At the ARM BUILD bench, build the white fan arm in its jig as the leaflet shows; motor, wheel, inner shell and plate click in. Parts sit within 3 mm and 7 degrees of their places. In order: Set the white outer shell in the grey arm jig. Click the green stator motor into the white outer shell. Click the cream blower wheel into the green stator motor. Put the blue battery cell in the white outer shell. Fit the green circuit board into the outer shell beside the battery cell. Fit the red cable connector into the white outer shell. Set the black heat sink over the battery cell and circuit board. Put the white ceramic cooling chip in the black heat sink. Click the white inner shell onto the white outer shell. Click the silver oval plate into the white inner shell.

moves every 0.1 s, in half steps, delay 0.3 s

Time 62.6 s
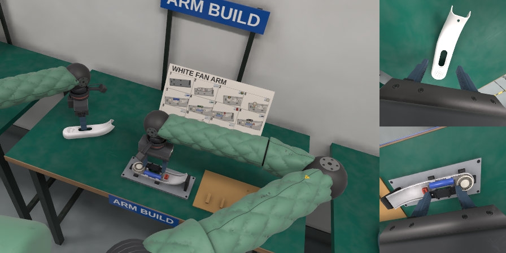C544 R499728428501600500405501531061e611658374 L426724475500600500526500403070e340655383

hold
hold
hold
hold
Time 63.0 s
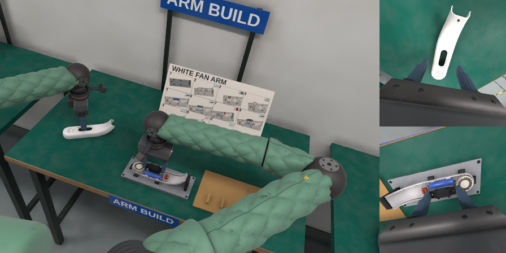C544 R499728428500600500405501530061e611658374 L426724475500600500526500403070e339655383

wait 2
R500500496502502501500
R500504494
R500510494
R500512496
R499510497
R499508497
hold
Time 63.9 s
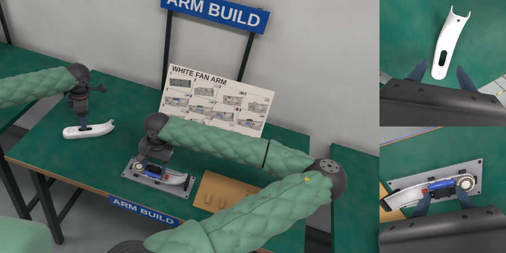C544 R499730428500600500405500531061e612658374 L426724475500600500526500403070e340655383

hold
hold
hold
R499498497500500500510
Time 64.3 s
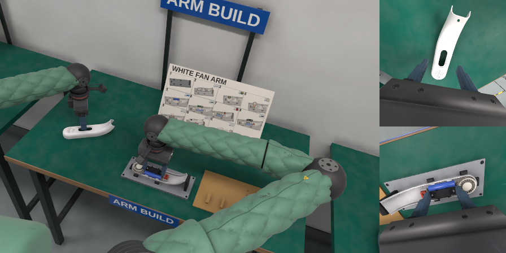C544 R499731428500600500405500531061e611658374 L426724475500600500526500403070e340655383

R499498497500500500507
hold
hold
R501484496
R504464495
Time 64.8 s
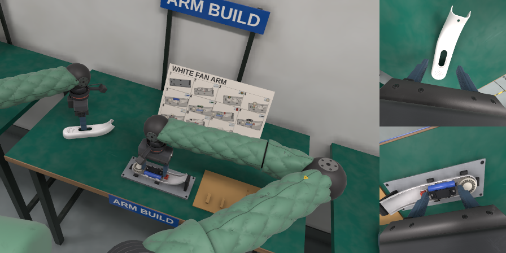C544 R499732428500600500405500531068e611658374 L426724475500600500526500403070e340655383

R524448488
R554440476
R582446465500500500462
R595462459
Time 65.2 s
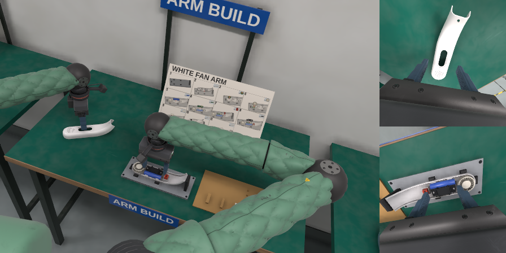C544 R501726427500600500405500531068e613661371 L426724475500600500526500403070e340655383

R600478457
R603486456e517606391
R607492456e509596388
R607496456e504582390
